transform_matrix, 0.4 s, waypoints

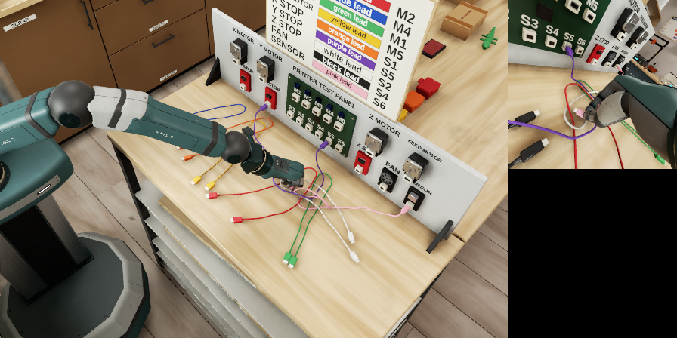R 560 601 24, 0 24 -97, 80 58 14, 0, tips 15 42 123, 17 52 124, 7 45 65. Base. Camera 1023 33 1009, -45 42 -78, 69 73 -1
matrix: -0.601 0.799 -0.004 0.560 0.776 0.585 0.236 0.601 0.191 0.139 -0.972 0.024; gripper: 0.000; thumb: 0.015 0.042 0.123; index: 0.017 0.052 0.124; middle: 0.007 0.045 0.065
base: 0.000 0.000 0.000

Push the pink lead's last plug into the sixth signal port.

matrix: -0.592 0.806 -0.029 0.563 0.783 0.583 0.216 0.604 0.191 0.105 -0.976 0.016; index: 0.017 0.051 0.124; middle: 0.007 0.044 0.065
